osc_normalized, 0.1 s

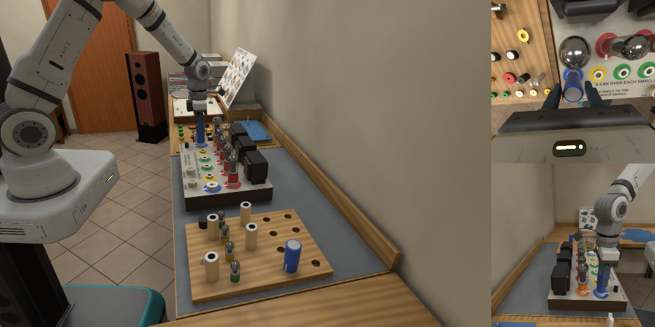R 409 392 131, 0 0 -100, 27 -96 0, 46. Base. Camera 589 -606 532, 0 88 -48, 100 2 3

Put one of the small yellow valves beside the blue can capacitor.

[0.001, 0.001, 0.084, 0.000, 0.000, 0.000, 0.17, 0.000, 0.000, 0.000]
